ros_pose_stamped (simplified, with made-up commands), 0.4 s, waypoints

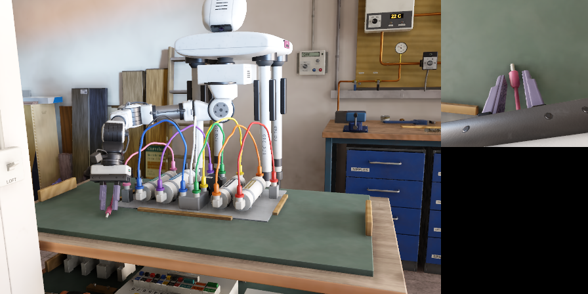R 808 -164 42, 38 10 -92, 26 -96 0, 26. Base. Camera 1785 527 429, -93 -32 -18, -32 95 -2
pose: {position: {x: 0.8081, y: -0.1643, z: 0.0422}, orientation: {x: -0.971, y: -0.131, z: -0.201, w: 0.026}}
gripper: {position: 0.0261}
base: {forward: 0.0000, left: 0.0000, turn_left: 0.000}

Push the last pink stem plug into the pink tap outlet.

pose: {position: {x: 0.8090, y: -0.1643, z: 0.0400}, orientation: {x: -0.970, y: -0.131, z: -0.201, w: 0.026}}
gripper: {position: 0.0001}
